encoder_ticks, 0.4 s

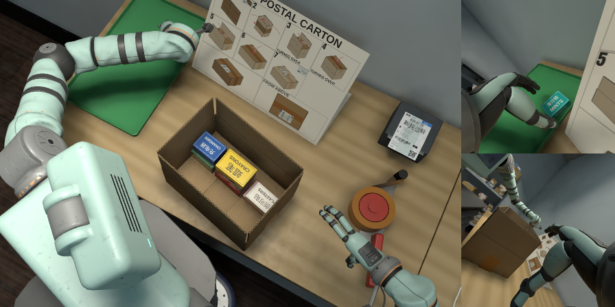R joints 14 74 -12 107 -56 71 85, 387 -253 206, 3 58 -82, 17 80 57, 81, tips 13 -31 88, 18 110 90, 4 111 91. L joints 43 57 -39 97 71 -126 172, 536 390 101, 31 -1 -95, -5 -100 -1, 66, tips 13 0 105, 18 -79 105, 4 -78 106. Torso joints 268. Base. Camera 80 -228 1245, 26 24 -94, 70 -72 1
2202,2894,1907,3270,1406,2854,3020,81,13,-31,88,18,110,90,4,111,91,2533,2691,1600,3157,2851,609,4009,66,13,0,105,18,-79,105,4,-78,106,268,0,0,2048

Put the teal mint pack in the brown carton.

2201,2893,1907,3270,1406,2854,3019,81,13,-32,89,18,110,90,3,110,91,2516,2617,1651,3023,2751,653,4008,66,12,0,105,18,-78,105,4,-78,106,269,0,0,2048
